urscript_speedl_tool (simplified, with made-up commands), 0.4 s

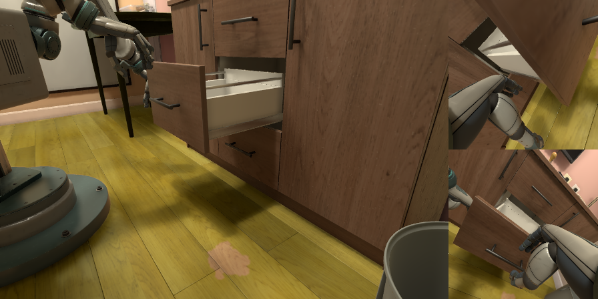R -232 47 691, 22 97 11, 85 -24 46, 46, tips 15 13 122, 21 71 123, 4 78 123, -12 78 119, -28 84 106. L -243 197 948, -1 100 0, -99 -1 -12, 93, tips 15 10 122, 21 -103 119, 4 -105 123, -13 -106 119, -28 -102 98. Camera 533, -1 38 92, 100 3 0

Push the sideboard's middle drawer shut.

right: speedl(in_tool([-0.003, -0.071, 0.156, -0.32, 0.02, -0.04]), a=5)
right: rq_move(164)
right: set_thumb([0.000, 0.008, 0.000])
right: set_index([0.000, -0.015, 0.000])
right: set_middle([0.000, -0.015, 0.000])
right: set_ring([0.000, -0.015, 0.000])
right: set_little([0.000, -0.011, 0.003])
left: speedl(in_tool([0.000, 0.000, 0.000, 0.00, 0.00, 0.00]), a=5)
left: rq_move(0)
left: set_thumb([0.000, 0.000, 0.000])
left: set_index([0.000, 0.000, 0.000])
left: set_middle([0.000, 0.000, 0.000])
left: set_ring([0.000, 0.000, 0.000])
left: set_little([0.000, 0.000, 0.000])
